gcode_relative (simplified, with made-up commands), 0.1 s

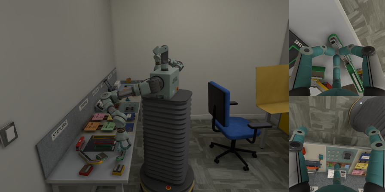R 241 -422 312, 0 0 -100, 0 100 0, 142, tips 0 -82 147, 71 41 147, -71 41 147. L 144 544 32, 0 -1 -100, -95 -31 0, 11, tips 0 14 132, 11 -7 132, -11 -7 132. Base. Camera -468 1457 799, 40 -85 -33, -91 -42 -3

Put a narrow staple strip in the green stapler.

T2 G91 G1 X0.3 Y0.7 Z-2.0 A0.0 B0.0 C0.0 S7.5
